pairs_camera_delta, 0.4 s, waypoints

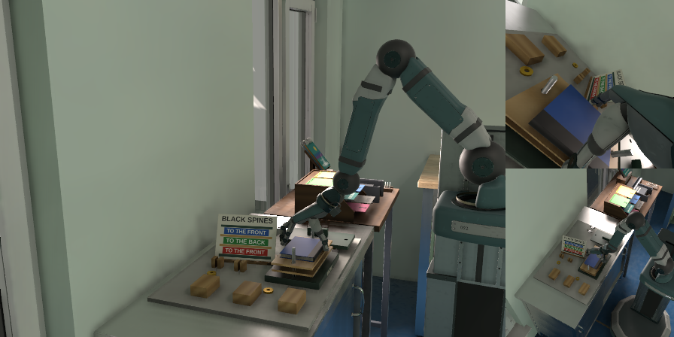R 152 227 1586, 0 96 28, -93 -10 36, 96, tips 15 -19 119, 21 111 122, 4 113 121. Base. Camera 667, -2 -97 -22

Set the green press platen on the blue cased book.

position x=+1 y=-63 z=-15 rotation rx=-0.2 ry=+0.1 rz=-0.4 thumb thumb_x=+0 thumb_y=+0 thumb_z=+0 index index_x=+0 index_y=+3 index_z=-2 middle middle_x=+0 middle_y=+0 middle_z=+0 | base forward=+0 left=+0 turn_left=+0.0
